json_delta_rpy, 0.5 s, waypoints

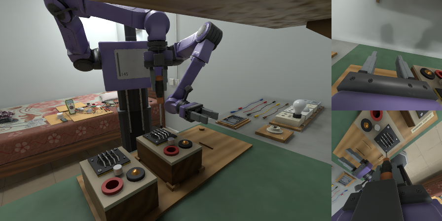R 462 25 1072, 0 0 -100, -17 -98 0, 30. L 524 203 948, 94 35 -6, 35 -94 0, 54. Camera 1036 -144 1184, -90 30 -32, 32 95 -4

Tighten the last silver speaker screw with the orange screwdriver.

{"right": {"position": {"x": 3.0, "y": 4.1, "z": -1.2}, "rotation": {"roll": 0.0, "pitch": 0.3, "yaw": -57.6}, "grip": 0.00}, "left": {"position": {"x": 0.7, "y": 0.2, "z": -0.1}}}
